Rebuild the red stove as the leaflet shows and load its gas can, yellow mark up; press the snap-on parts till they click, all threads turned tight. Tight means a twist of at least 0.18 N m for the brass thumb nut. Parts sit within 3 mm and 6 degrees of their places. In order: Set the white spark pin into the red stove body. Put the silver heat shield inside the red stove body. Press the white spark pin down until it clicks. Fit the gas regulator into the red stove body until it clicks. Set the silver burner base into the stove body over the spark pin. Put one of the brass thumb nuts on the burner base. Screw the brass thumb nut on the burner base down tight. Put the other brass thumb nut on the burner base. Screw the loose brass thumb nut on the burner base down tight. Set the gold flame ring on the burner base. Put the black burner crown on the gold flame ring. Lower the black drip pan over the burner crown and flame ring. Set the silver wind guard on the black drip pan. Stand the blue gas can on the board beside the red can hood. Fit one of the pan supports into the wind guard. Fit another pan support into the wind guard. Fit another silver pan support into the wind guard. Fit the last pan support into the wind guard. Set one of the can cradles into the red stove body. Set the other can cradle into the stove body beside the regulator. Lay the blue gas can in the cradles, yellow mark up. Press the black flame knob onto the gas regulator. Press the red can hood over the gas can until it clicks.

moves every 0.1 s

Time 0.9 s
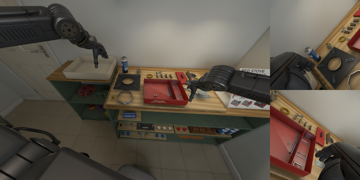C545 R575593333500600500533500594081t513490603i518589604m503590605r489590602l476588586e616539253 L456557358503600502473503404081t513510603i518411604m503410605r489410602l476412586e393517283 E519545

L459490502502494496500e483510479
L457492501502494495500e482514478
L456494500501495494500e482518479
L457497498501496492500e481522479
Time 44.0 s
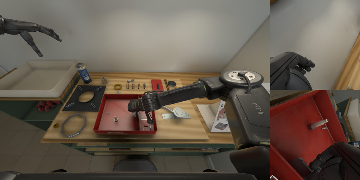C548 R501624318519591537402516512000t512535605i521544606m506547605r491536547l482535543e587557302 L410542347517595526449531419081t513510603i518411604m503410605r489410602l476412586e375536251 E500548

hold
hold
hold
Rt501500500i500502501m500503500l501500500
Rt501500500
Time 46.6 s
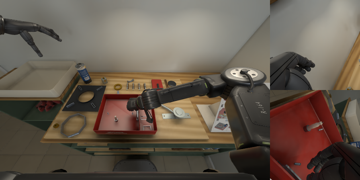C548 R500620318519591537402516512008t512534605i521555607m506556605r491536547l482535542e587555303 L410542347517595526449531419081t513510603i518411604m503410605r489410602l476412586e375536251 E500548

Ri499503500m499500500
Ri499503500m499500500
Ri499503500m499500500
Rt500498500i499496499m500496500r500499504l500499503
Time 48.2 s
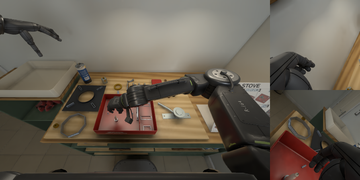C548 R474609307493599510404491526025t512521604i520558605m505558605r491534555l482533550e574561307 L410542347517595526449531419081t513510603i518411604m503410605r489410602l476412586e375536251 E500548

R494514495
hold
hold
hold
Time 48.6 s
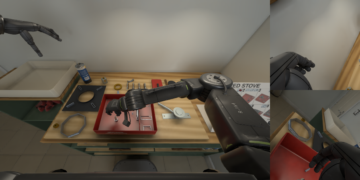C548 R472613306491599509405489527025t512521604i520558605m505558605r491534555l482533550e573565307 L410542347517595526449531419081t513510603i518411604m503410605r489410602l476412586e375536251 E500548

hold
hold
R501507500500499500500e499501500
R501515500e500504500
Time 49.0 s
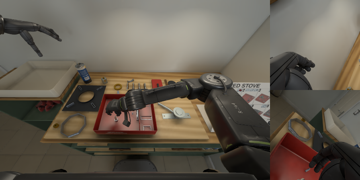C548 R472613306491599509404489527025t512521604i520558605m505558605r491534555l482533550e573565307 L410542347517595526449531419081t513510603i518411604m503410605r489410602l476412586e375536251 E500548

R501521499e498509499
R501521499e499514498
R501521499
R501519499
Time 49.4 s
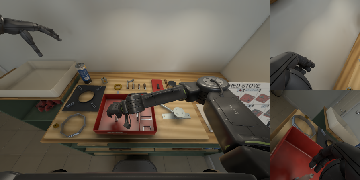C548 R472619306491599508404489527025t512521604i520558605m505558605r491534555l482533550e573569306 L410542347517595526449531419081t513510603i518411604m503410605r489410602l476412586e375536251 E500548

R501513499
hold
hold
hold
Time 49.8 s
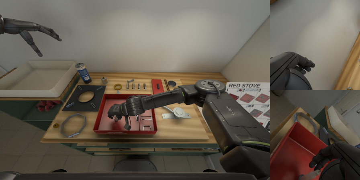C548 R472624306491599509404489527025t512521604i520558605m505558605r491534555l482533550e573571306 L410542347517595526449531419081t513510603i518411604m503410605r489410602l476412586e375536251 E500548

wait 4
Rt500503500i500497500m500497500
Rt500505500i500495500m500495500
Ri500495500m500495500
Rt500504500i500495500m500495500
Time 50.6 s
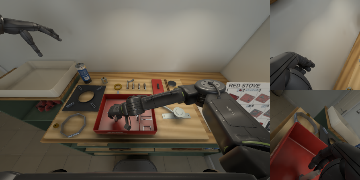C548 R472624306491599509404489527017t512524604i520554605m505554605r491534555l482533550e573571306 L410542347517595526449531419081t513510603i518411604m503410605r489410602l476412586e375536251 E500548

Rt500503500i500495500m500495500
Rt500503500i500495500m500495500
Rt500503500i500494500m500495500
Rt500504500i500494500m500495500
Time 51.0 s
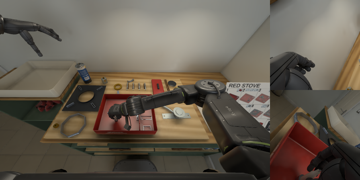C548 R472624306491599509404489527009t513527604i520549606m505549605r491534555l482533550e573571306 L410542347517595526449531419081t513510603i518411604m503410605r489410602l476412586e375536251 E500548

Rt500502500i500494500m500495500
Ri499498499m500499499
Rt501508498i498497498m500497498r500500499l500500499
Rt501513496i498496498m500496497r500500497l501500498
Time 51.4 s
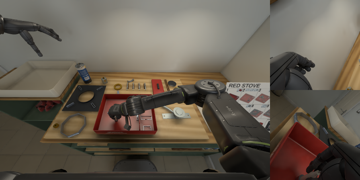C548 R472624306491599509404489527006t512527605i520546606m505546605r491534555l482533550e573571306 L410542347517595526449531419081t513510603i518411604m503410605r489410602l476412586e375536251 E500548

Ri499495498
Rt501513496i499493498m499494497l501500498
Rm499493497r500500498l501500498
Rr500500498
Rr500500498l500500498
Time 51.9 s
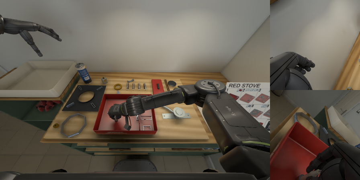C548 R472624306491599509404489527004t512529604i520545606m505546605r492534551l483533546e573571306 L410542347517595526449531419081t513510603i518411604m503410605r489410602l476412586e375536251 E500548

hold
Rm500494497r500500498
Rt501506499i499497499m500497499r500500499
Rt500499500i500501500m499500500r500500501l500500501
Rm500501500
Rt500499500i500502500m500502500
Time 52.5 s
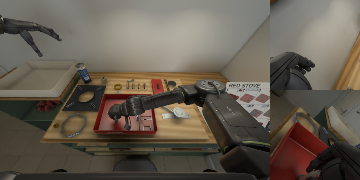C548 R472624306491599509404489527007t512527605i521547606m505547606r492533551l482533546e573571306 L410542347517595526449531419081t513510603i518411604m503410605r489410602l476412586e375536251 E500548

Rt500498500i500502500m500503500
Rt500497500i500504500m500504500
Rt500491500i500511500m500510500r500500502l501500501
Rt500493500
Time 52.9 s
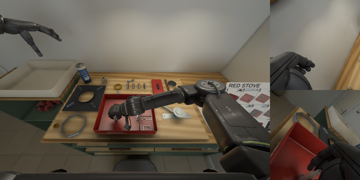C548 R472624306491599509404489527015t512524605i521551606m505552606r492533552l482533547e573571306 L410542347517595526449531419081t513510603i518411604m503410605r489410602l476412586e375536251 E500548

Rt500496500r500501503l500500501
Rr500500502l500500501
Rl500500501
Rr500500501l500500501
Rl500500502
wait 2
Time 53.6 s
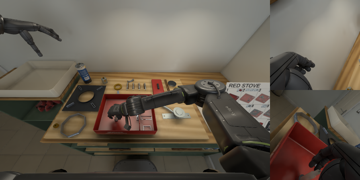C548 R472624306491599509404489527026t512520605i521559606m505558606r492534555l482533550e573571306 L410542347517595526449531419081t513510603i518411604m503410605r489410602l476412586e375536251 E500548

R501493499
R501485499
R501479499
R501477499
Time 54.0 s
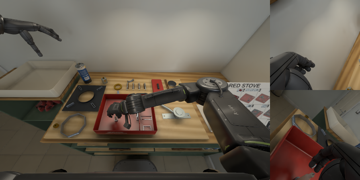C548 R472619306491599509404489527026t512520605i521559606m505558606r492534555l482533550e573569306 L410542347517595526449531419081t513510603i518411604m503410605r489410602l476412586e375536251 E500548

R501477499
R501479499
R501485499
hold
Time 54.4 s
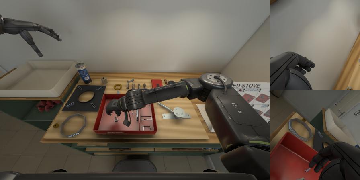C548 R472613306491599509404489527026t512520605i521559606m505558606r492534555l482533550e573564307 L410542347517595526449531419081t513510603i518411604m503410605r489410602l476412586e375536251 E500548

hold
hold
hold
R501507499499500499500
R501515499
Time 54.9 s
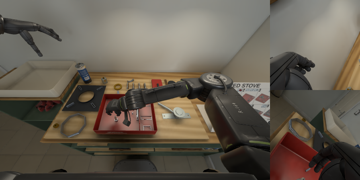C548 R472614306491599508404490527026t512520605i521559606m505558606r492534555l482533550e573564307 L410542347517595526449531419081t513510603i518411604m503410605r489410602l476412586e375536251 E500548

R500521499499500499500
R501522499500500499500e496510499
R501521499
R501519498
